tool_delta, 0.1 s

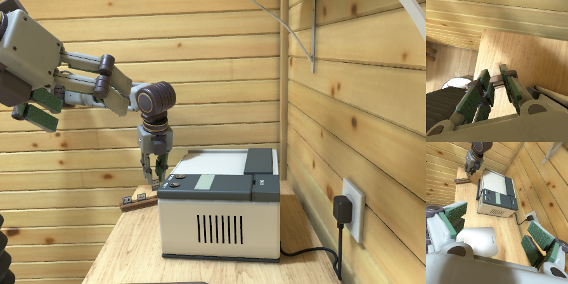R -167 70 480, 42 61 67, 90 -22 -37, 112. L -179 328 959, -15 94 30, 90 0 44, 23. Camera 414, -1 25 97, 100 4 0

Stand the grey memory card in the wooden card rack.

R500500500500500500500 L497500511500500500478
